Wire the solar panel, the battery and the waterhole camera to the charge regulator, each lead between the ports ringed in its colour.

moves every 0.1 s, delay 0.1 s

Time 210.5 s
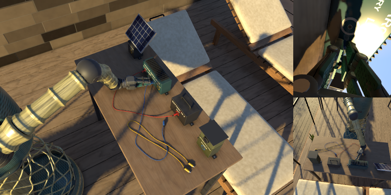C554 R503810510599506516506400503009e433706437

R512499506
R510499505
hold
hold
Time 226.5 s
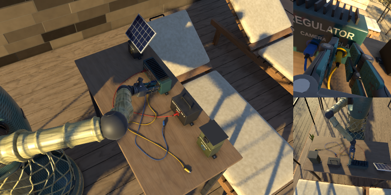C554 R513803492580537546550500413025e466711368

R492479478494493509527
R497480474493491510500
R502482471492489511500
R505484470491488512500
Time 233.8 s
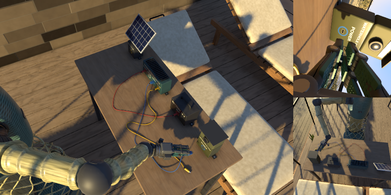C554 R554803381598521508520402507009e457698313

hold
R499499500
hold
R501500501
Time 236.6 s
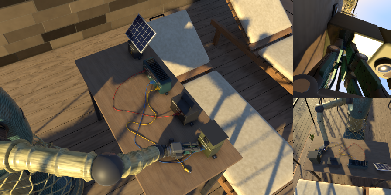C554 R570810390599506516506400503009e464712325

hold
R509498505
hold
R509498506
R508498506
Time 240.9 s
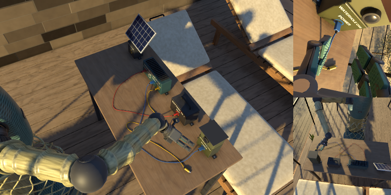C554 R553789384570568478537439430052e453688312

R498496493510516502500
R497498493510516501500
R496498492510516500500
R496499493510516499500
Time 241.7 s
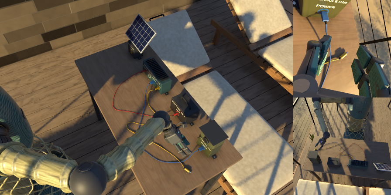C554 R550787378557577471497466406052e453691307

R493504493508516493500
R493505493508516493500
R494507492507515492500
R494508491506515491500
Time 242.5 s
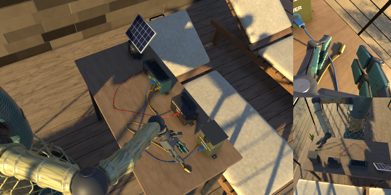C554 R545794371560569459449493414052e454696306

R502517493498508490500
R503515495497506492500
R502508498
R500502500499501499500
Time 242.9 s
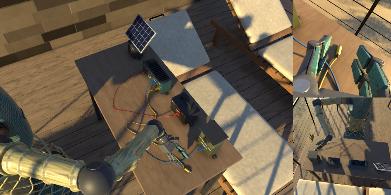C554 R546801368563559449437500422052e457700312

hold
hold
R504502498497500496476
R508506494494500493500
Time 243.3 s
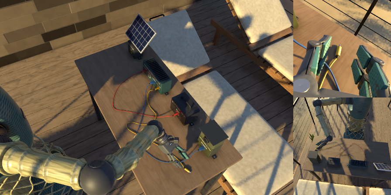C554 R546802367563558448437500423052e458700313

R511511492492500491500
R512514492492500490500
R509515494493500491500
R506515495494500493500
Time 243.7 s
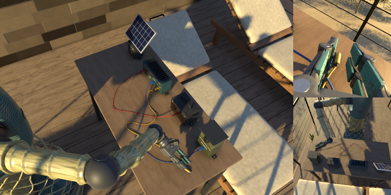C554 R551806364570544443437500423028e461704319

R503513498496500495500
R501509499498500497500
R499504500
R499500500
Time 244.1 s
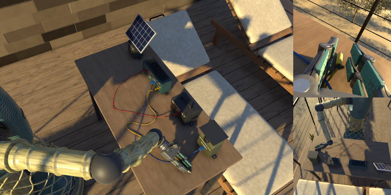C554 R553812363572535440436500423028e463709325

hold
R500500501500500500472
hold
hold
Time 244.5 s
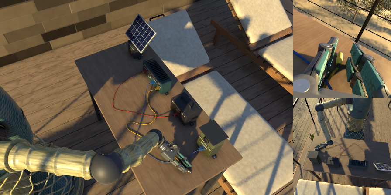C554 R553813363573534440436500423028e463709325

R499499500
hold
hold
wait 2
R496491507501499502500
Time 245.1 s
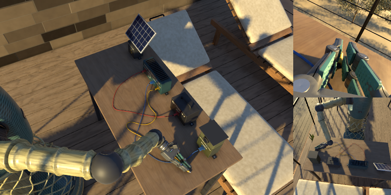C554 R553813363573534440436500423011e463709325

R492482515502497503500
R488477524504496505500
R483477531505495506500
R480477538505495507500
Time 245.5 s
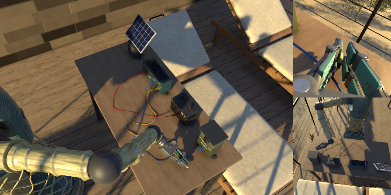C554 R550807369573540445440500420011e462704323

R478479543504494507500
R477482546504493507500
R476484547505492507500
R475487547505492508500
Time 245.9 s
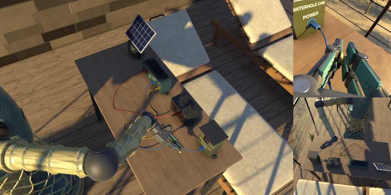C554 R541798387573550454447500415011e460697324

R475488547504492508500
R476489548503492507500
R475490548503492507500
R475491547503492507500
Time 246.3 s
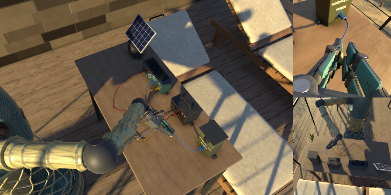C554 R530793407572561467458500409011e460692330

R475492548503492508500
R475493548503492507500
R475494549503492506500
R475495548502492506500
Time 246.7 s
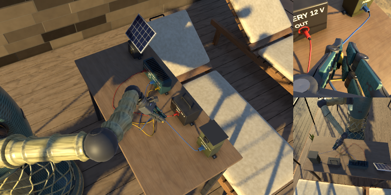C554 R520789428568569477469500405011e460689339

R474495548502491506500
R474495548501491505500
R475495547501492504500
R475497549501492504500
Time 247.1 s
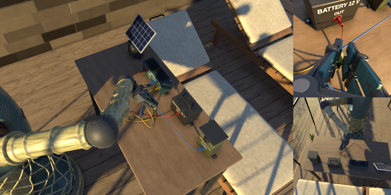C554 R509788449565575487481500402011e460688351

R475498548501492503500
R474499548501492502500
R474499547501492502500
R474499547500492502500
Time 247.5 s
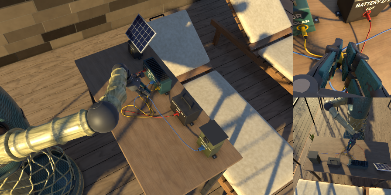C554 R498787470562578495493500400011e459687366

R474500547500493501500
R474502547501493500500
R474503547501492499500
R474502547501492499500
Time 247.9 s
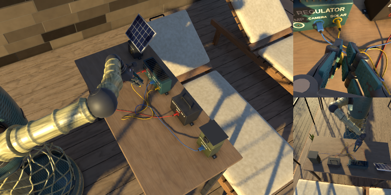C554 R487787491561579502504500400011e456688382

R473503547500492499500
R473504547500493498500
R474504547501493497500
R474504546502492497500
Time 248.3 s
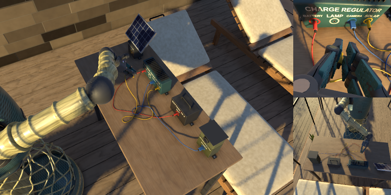C554 R476789512562578509515499401011e452691399

R474506545502492497500
R474507546501492496500
R474507548501492496500
R475507548502492495500
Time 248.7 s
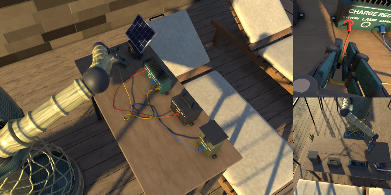C554 R465791532564575517526500403011e445695416

R477508547503492495500
R478509547503491494500
R481511547504491493500
R486514545505491491500
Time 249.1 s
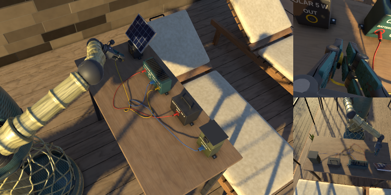C554 R455795554567570527537500407011e436701432

R492515540505491490500
R499514528505493491500
R504511515505495492500
R504506506
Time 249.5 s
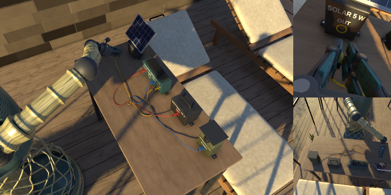C554 R451801571571558539548500412011e428710444

hold
hold
hold
hold
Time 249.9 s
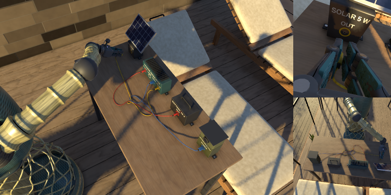C554 R451802572572555542550500414011e427711445

R501500499
R502500499
R502500499
hold
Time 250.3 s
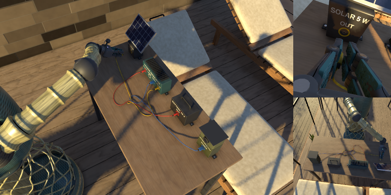C554 R452802572572555542550500414011e427711445

hold
hold
R504501504503500495500
R510503508506500491500
R514504511507501488500
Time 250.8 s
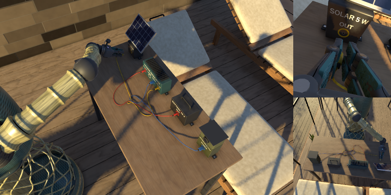C554 R453803572574552543550500413011e427712445

R516504511507501488500
R514503510505501491500e498522505
R513501508503500495500e506524499
R511501506502500497500e505517497
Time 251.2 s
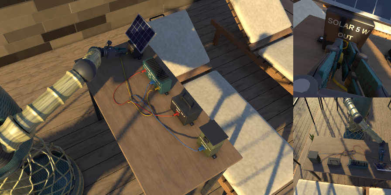C554 R459804577581536546549500413011e424720449

R508501504
R505499504
R506499504
R507500504
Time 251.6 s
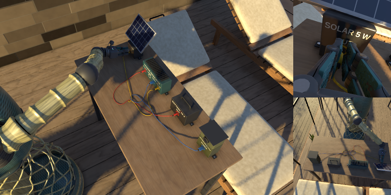C554 R463804579582533546549500413011e425725449

R508501504
R509501505
R510501505
R510500505
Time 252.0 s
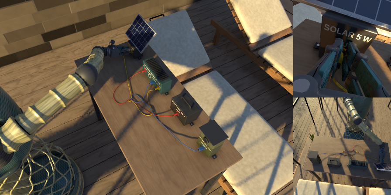C554 R465804580582534546549500413011e425726449

R509500504
R510500505
hold
hold
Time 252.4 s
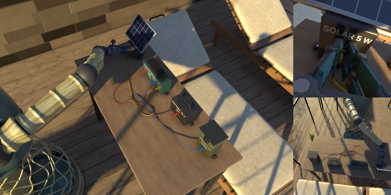C554 R466804581582535546549500413011e425726449

hold
R506500502
R503500501
R501500500
R499500499
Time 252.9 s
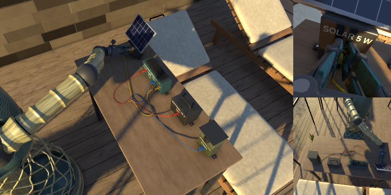C554 R466804581582534546549500413011e425726449

hold
R499500499
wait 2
R499500499500500500514
hold
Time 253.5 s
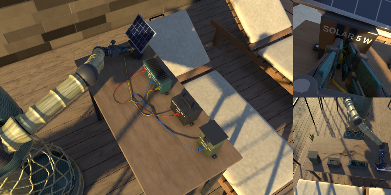C554 R466804581582533547549500413011e425726449

hold
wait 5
R499500500
hold
R499499500
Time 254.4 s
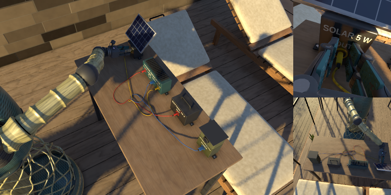C554 R465805581582533547549500413025e425726449

hold
hold
R494493497498500502500
R487486493497500504500
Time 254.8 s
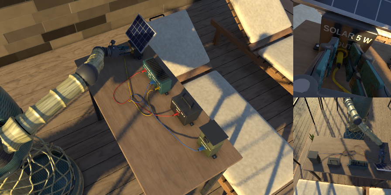C554 R465804580582534546549500413025e425726449

R482477489496500507500
R478473487495500509500
R475468486494500511500
R471465485493500513540
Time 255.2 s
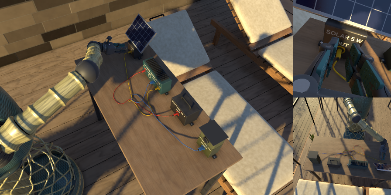C554 R456794576578545544549500413025e428716445

R471463483492500514540
R471463483491500515540
R474467485492500514522
R476470487492500513500
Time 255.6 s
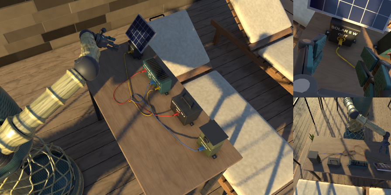C554 R444779569566565538550500413070e431701437

R481476489493500511500
R486482492495501508500
R493491496
R498497499499500502500
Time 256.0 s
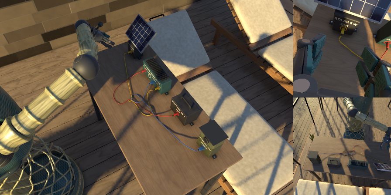C554 R436769564557576532549500413070e432695433

hold
hold
hold
hold
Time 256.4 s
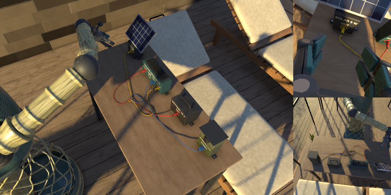C554 R436769564556577532549500413070e433695433

hold
hold
hold
hold
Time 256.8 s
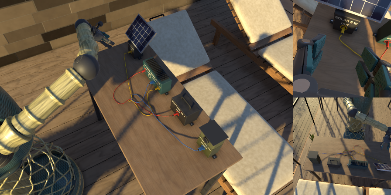C554 R436769564556577532549500413070e433695433

hold
